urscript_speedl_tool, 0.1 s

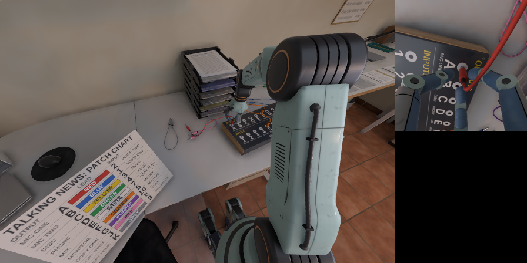R 205 551 519, 0 100 0, -16 0 99, 25, tips 0 -20 147, 18 10 146, -18 10 147. Base. Camera 1394, 0 79 62, 100 0 0

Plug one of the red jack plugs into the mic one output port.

speedl(in_tool([0.000, 0.000, 0.000, 0.00, 0.00, 0.00]), a=5)
rq_move(220)
set_thumb([0.000, 0.048, 0.004])
set_index([-0.034, -0.014, 0.000])
set_middle([0.055, -0.028, 0.006])
set_base([0.000, 0.000, 0.00])
